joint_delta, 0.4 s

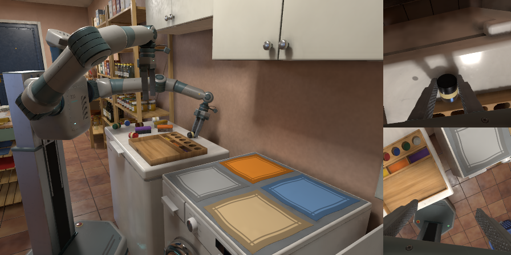R joints 123 28 -91 101 -58 98 -104, 513 -95 347, 0 0 -100, 0 -100 0, 128. L joints 97 32 -124 46 -50 91 37, 693 368 24, -34 -20 -92, 51 -86 0, 41. Torso joints 662. Base. Camera 771 -1190 505, -6 96 -27, 100 6 0

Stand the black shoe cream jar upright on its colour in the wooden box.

R500500500501500500500500 L515503501507500510506496 B500500500
